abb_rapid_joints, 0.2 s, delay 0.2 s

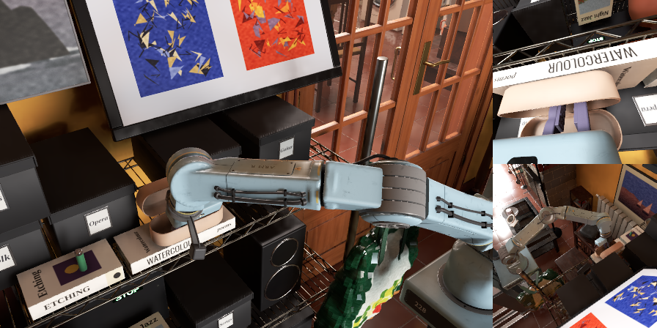R joints 3 54 -55 59 -133 -78 -113, 638 -356 50, 1 -42 -91, 100 2 1, 12. Torso joints 582. Base. Camera 910 285 673, -47 -68 -56, -82 57 0
MoveAbsJ [3.0,54.2,-55.2,59.3,-133.1,-77.7,-112.6], vmax, fine, tool0;
g_MoveTo 12.3;
Set_torso [581.8];
Set_base [0.0,0.0,0.0];

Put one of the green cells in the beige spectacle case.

g_MoveTo 27.3;
Set_base [0.2,0.0,0.0];
